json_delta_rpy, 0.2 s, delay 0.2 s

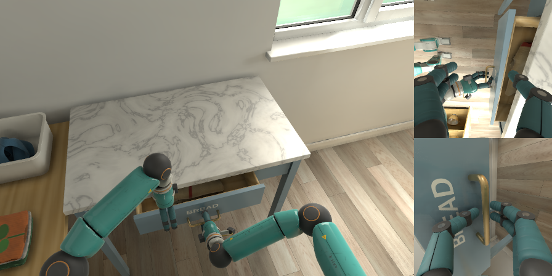R 610 35 734, 81 5 -59, -59 -3 -81, 18, tips 0 -15 143, 12 20 147, -12 21 147. L 568 162 936, -1 0 -100, 100 6 -1, 91, tips 0 55 145, 12 -53 147, -12 -53 147. Base. Camera 135 124 1748, 65 -14 -75, -21 -98 0

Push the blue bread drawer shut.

{"right": {"position": {"x": 34.8, "y": 1.3, "z": 0.4}, "rotation": {"roll": 0.0, "pitch": -0.9, "yaw": 0.0}, "grip": 0.38, "thumb": {"thumb_x": 0.0, "thumb_y": -2.6, "thumb_z": 0.0}}}
